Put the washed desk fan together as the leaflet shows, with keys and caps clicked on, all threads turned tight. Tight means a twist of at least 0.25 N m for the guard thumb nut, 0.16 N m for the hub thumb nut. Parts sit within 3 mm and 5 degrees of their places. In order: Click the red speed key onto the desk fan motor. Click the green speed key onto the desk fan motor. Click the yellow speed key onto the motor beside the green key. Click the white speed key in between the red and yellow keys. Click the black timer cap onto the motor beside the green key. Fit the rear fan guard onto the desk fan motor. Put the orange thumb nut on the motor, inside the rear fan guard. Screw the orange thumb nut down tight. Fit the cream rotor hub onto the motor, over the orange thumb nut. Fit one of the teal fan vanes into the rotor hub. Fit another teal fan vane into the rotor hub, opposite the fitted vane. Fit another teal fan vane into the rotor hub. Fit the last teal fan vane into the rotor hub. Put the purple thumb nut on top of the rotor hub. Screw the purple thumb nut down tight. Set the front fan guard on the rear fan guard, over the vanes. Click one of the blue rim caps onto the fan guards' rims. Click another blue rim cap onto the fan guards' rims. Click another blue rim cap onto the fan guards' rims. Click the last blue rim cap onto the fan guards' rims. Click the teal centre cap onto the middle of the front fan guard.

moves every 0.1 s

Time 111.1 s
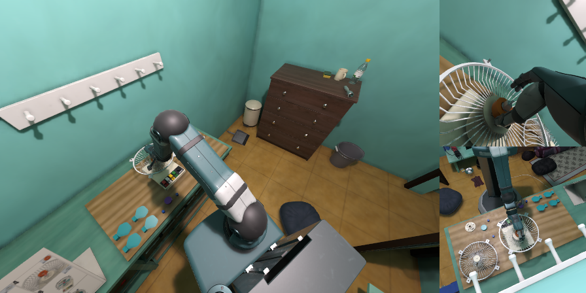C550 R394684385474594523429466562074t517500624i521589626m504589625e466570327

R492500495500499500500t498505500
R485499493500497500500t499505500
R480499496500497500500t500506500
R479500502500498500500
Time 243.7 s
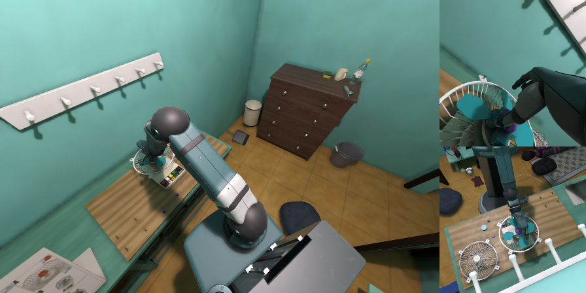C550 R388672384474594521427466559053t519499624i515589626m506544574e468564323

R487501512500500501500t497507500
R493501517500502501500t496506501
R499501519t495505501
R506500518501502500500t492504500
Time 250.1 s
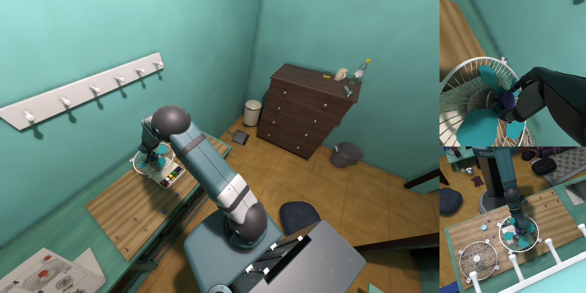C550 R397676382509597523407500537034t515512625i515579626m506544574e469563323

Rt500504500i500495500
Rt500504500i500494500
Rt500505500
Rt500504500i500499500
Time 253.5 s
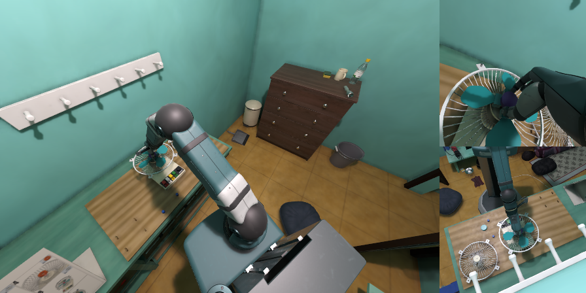C550 R397676382485598490443500582023t513522624i516574626m506545563e471563325

hold
Rt509517496i501482496
R502500501501498499500t503506499i500494499
R502499501502495496500t498499500i500501500
R501494500505489493500t496496500i500503500
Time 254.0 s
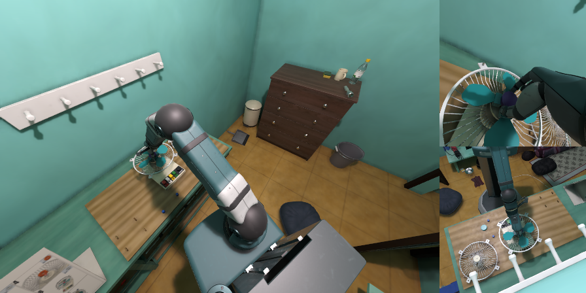C550 R397676382489599492438500579025t515521624i515576626m506545563e471563325

R500489500508484491500t497494500i501504500
R501487499508484492500t499492500i500506500m500499505
R505488496506488494500t501494500i500505500m500498507
R518488490503495497500t502484500i500514500m500498508
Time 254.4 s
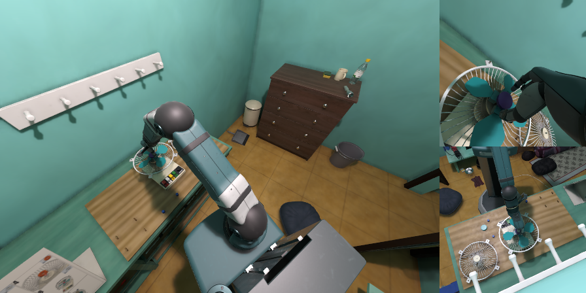C550 R399671381500600501424500565034t513513624i516582626m506543568e472560323

R530487485500501499500t502480500i500518500m500500506
R534487485499503500500t501483500m500501505
R529489487499503500500
R516494493499502500500
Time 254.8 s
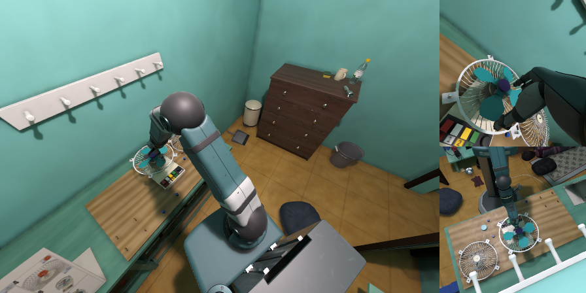C550 R410667376500600500426500567062t515495624i515599626m506543573e479551318

R505498498
hold
hold
R504501512501501499500t501506500i500495500
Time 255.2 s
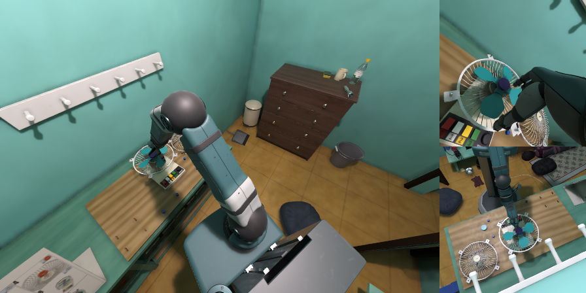C550 R412666376500600500427500568062t515494624i515599626m506544574e480550317

R509503526502502499500t501512500i500489500
R513509542503502498500t500512500
R516516551505501497500t500511500i500491500
R517520557506499496500t500510500i500490500
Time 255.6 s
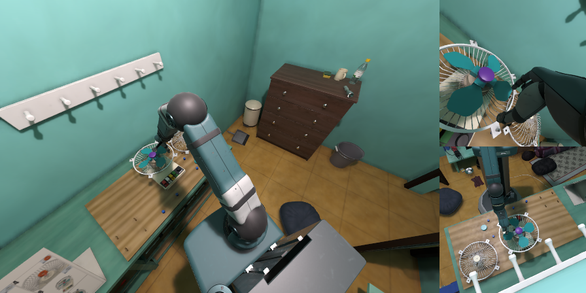C550 R417671394504600505428499569042t515508625i516587626m506544574e480555325

R518522558507498495500t500503500i500497500
R519523559507497494500t500502500i500499500
R519524558507497494500i500499500
R519524558507496494500t500506499i500492499m500500499
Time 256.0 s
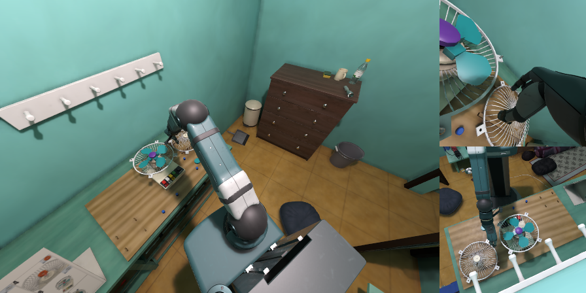C550 R424681418512598515425499566037t515511625i516583626m506544574e480568338

R519525557507496494500t500503500i500497500m500500501
R518525557507497494500t500503500i500498500m500500501
R517526554506498495500t500499500m500500501
R514522543504499496500
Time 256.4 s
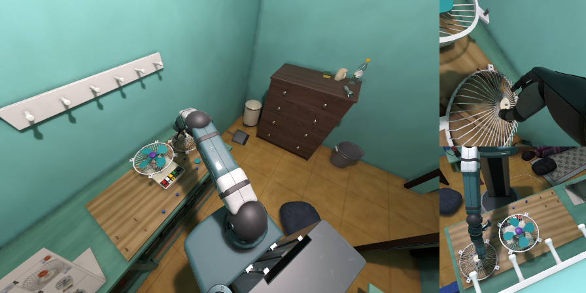C550 R430690439518596522423500563032t515515624i515579626m506544575e481587349

R510517531503499498500t500499500
R506509517502500499500
hold
hold
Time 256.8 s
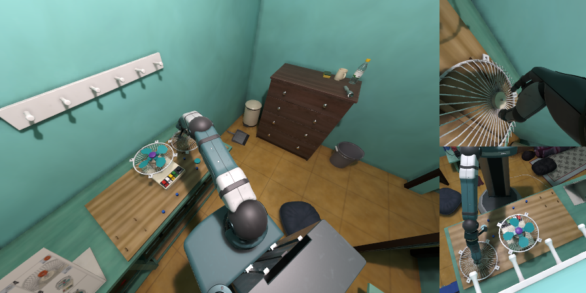C550 R433694447520595524422500563033t515514624i516579626m506544575e482596353

hold
R499507499501499500500
R499514498501498499500
R499516498
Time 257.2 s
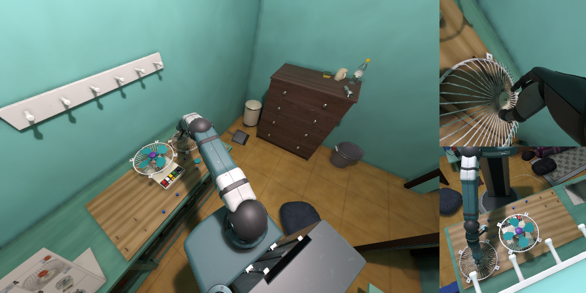C550 R433697447521595525422500562033t515514624i516579626m506544575e482597353

R499512499
R500507499
hold
R500500500
Rt500505500i500495500
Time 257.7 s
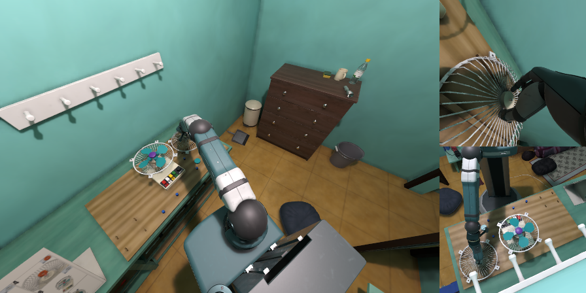C550 R433700447521594526421500562033t515514624i515579626m506544575e481600354

hold
Rt500505500i500494500
Rt500504500i500494500
Rt500504500i500494500
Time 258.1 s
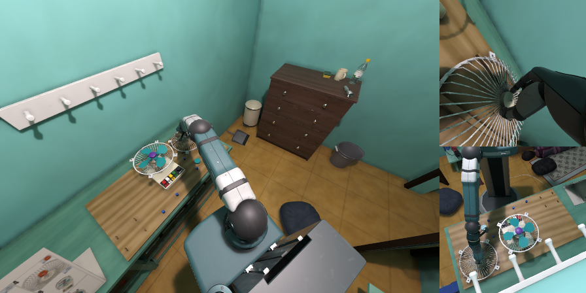C550 R433700447521594526421500562025t515519624i515574626m506544575e481600354

Rt500504500i500493500
Rt499500500i500497500
Rt500506499i501493498m500500499
Rt501513497i502487496m500500497
Rt501517496i502484495
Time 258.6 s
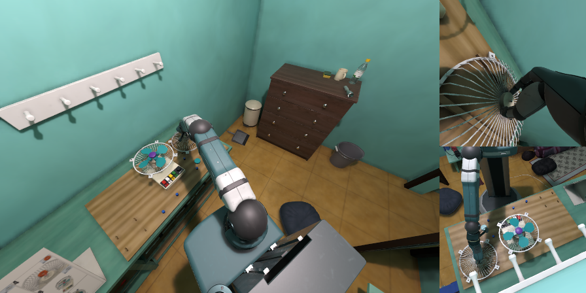C550 R433700447521594526421500562021t515520624i516570625m506544573e481600354

R500500500500501501500m500500497
R500499501498504502500t501514497i501487497m500500497
R501499501496507504500t501509499i501492499m500500497
R501498502494510506500t501507499i500493499m500500497
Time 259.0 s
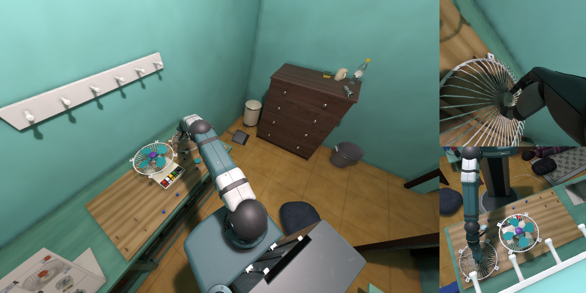C550 R433700447518596521426500567021t515521624i516570625m506544569e482600354

R501498502493513507500m500500497
R502499502492515508500m500500497
R502499502493515509500m500500497
R502499502494515509500m500500497
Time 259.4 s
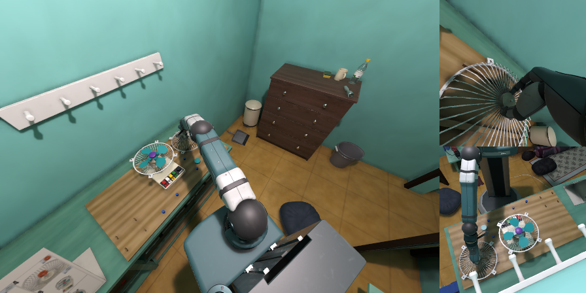C550 R433700447511599508439500579022t515520624i515570625m506544566e483602355

R502499501494514509500m500501498
R501500501495512507500
R501500501497509506500t501506499i501494499
R501500500t500502500i500498500
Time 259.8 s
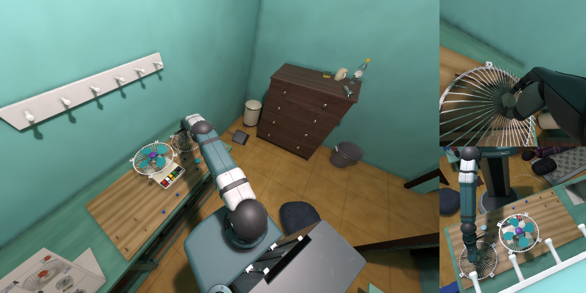C550 R433700447500600500455500589022t515520624i515570626m506545564e483602355

Rt500499500i500501500m500499501
R500500500500500500500t500497500i500503500
Rt500495500i500505500
Rt500492500i500510500m500499504
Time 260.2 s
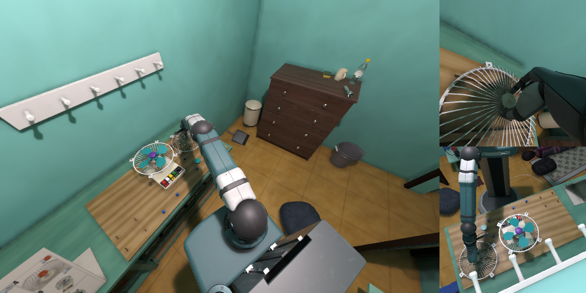C550 R433700447500600500455500589027t515517624i515574626m506544565e483602355

Rt500495500i500507500m500500506
Rt500498500m500500506
Rm500500505
Rm500500504
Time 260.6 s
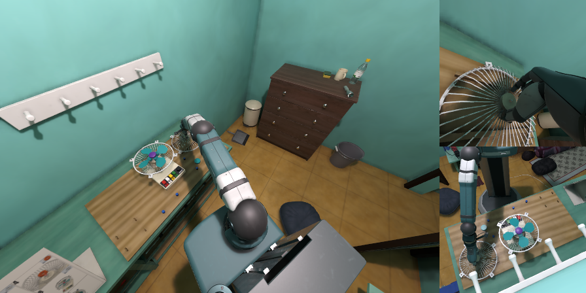C550 R433700447500600500455500589034t515513624i515580626m506543571e483602355

hold
hold
R502500499
R503500499500501500500t500505500i500495500
hold
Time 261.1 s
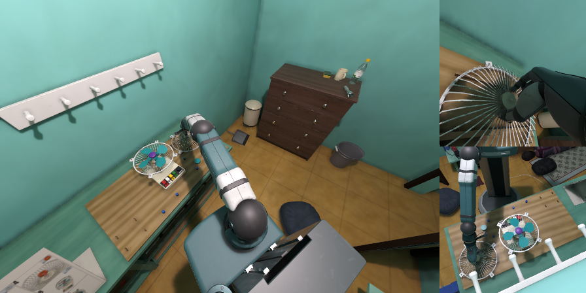C550 R434700447500600500455500590033t515514624i515579626m506543574e484601355

R501500500i500495500
Rt500504500i500494500
Rt500504500i500494500
Rt500504500i500493500
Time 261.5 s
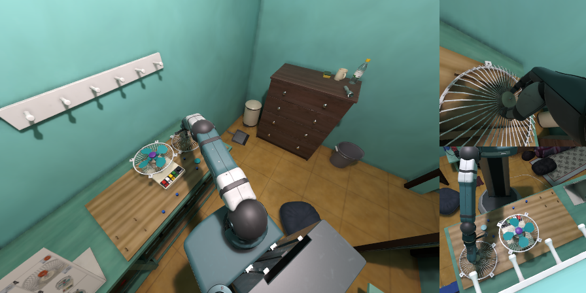C550 R434700447500600500456500590024t515519624i515573626m506543574e484601355

Rt500504500i500500499
Ri501494499
Rt501510498i502488497m500500497
Rt501516496i502481495
Rt501517496m500500497
R500500500500500500500t501518496i502482496m500500497
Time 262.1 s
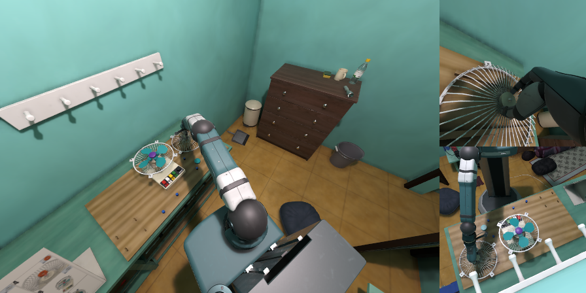C550 R434700447500600500456500590021t515521624i515570625m507543571e484601355

Rm500500497
Rm500500497
Rm500500497
R500498500
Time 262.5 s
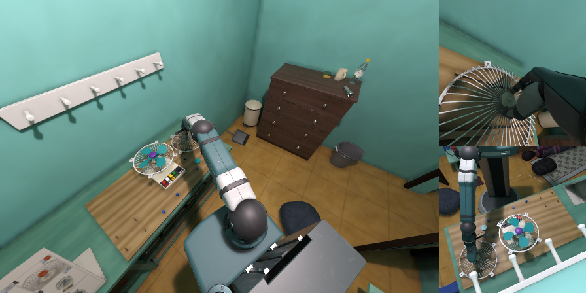C550 R434700447500600500456500590021t515521624i515570626m507543567e484601355

R500489500m500500497
R499476500
R499462498
R498452496500499500500m500501498
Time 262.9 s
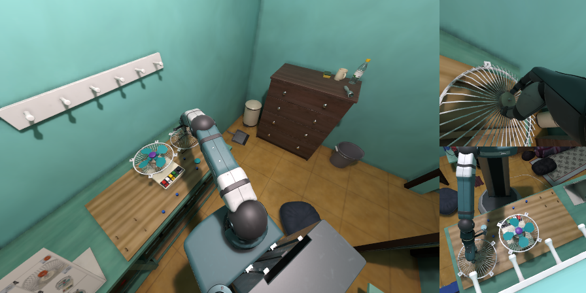C550 R434689446500600500456500590021t515521624i515570626m507543565e484595354

R496443492
R493438488500498500500
R488438479499497500500
R483443472499495499500
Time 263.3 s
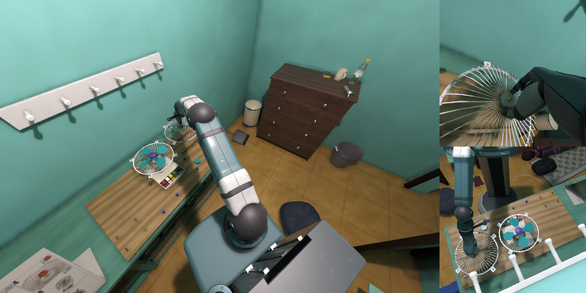C550 R430664440500600500452500588021t515521624i515570626m507544563e485577347

R477451463500494500500
R473461455500493500500
R468472448500491500500
R466484445499490499500
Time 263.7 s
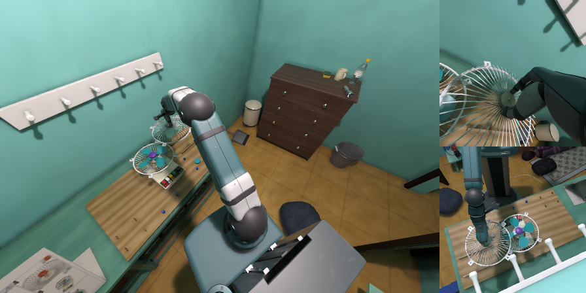C550 R419650421500600501443499582021t515521624i515570626m507544563e484561335

R465497443499490499500
R465505443499490500500
R465513442500490500500
R465518444500489500500
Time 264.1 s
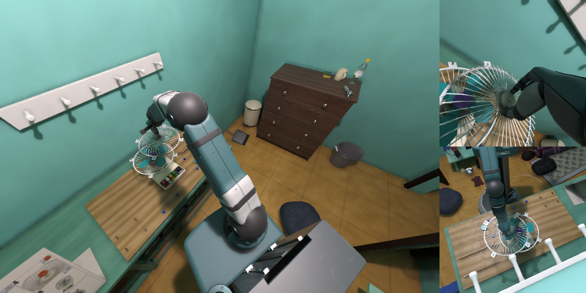C550 R405653397500600501431499572021t515521624i515570626m507544563e481555325

R469522450500490500500
R475524459499492500500
R485524475
R493521488499498500500
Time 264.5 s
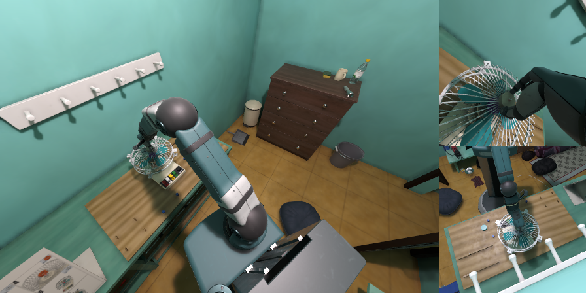C550 R397663384500600500425500566021t515521624i515570626m507544563e475556321

R497512497
R499504499
hold
R500499499
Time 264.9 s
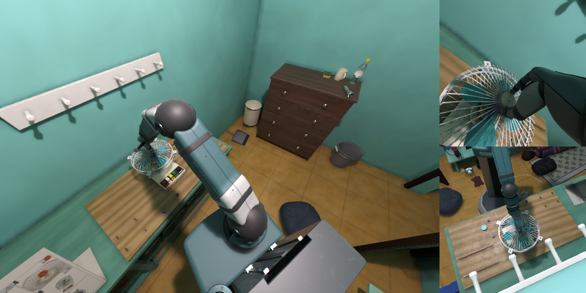C550 R397665383500600500424500565021t515521624i515570626m507544563e473558321

R500500500
R500503500500501501500
R500506500500501502500
R500508500
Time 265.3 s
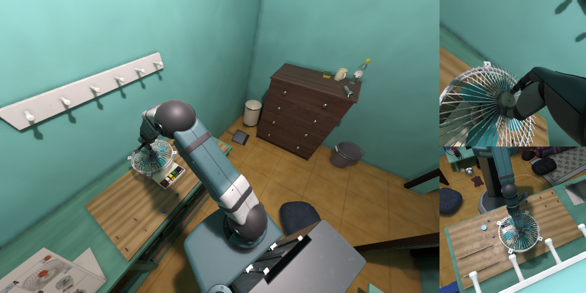C550 R397667383499600500425499566021t515521624i515570626m507544563e473558322

R500507500
R501504500
hold
hold
hold
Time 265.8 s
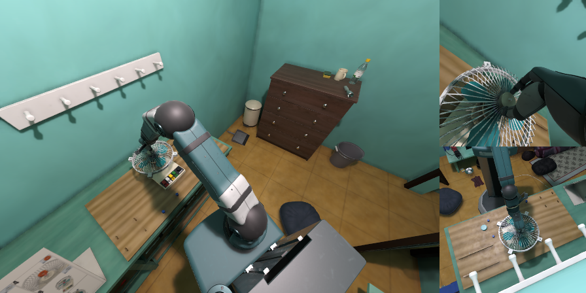C550 R397668383499600500425499566021t515521624i515570626m507544563e472559322

R500503500500500500500
R500507500t502513497i502487497
R500506500t501505499i501496499
Rt500499500i500501500
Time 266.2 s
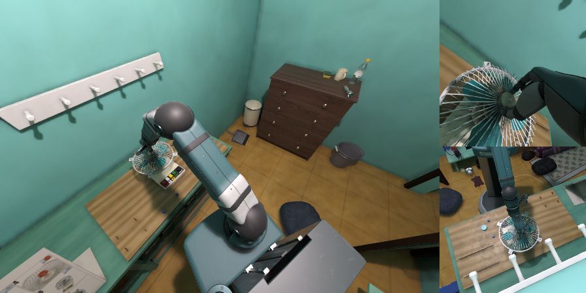C550 R397670383499600500425499566022t515520624i515570626m507544563e472560323

Rt500497500i500503500
Rt500495500i500505500
Rt500491500i500511500m500499505
Rt500495500i500508500m500499507
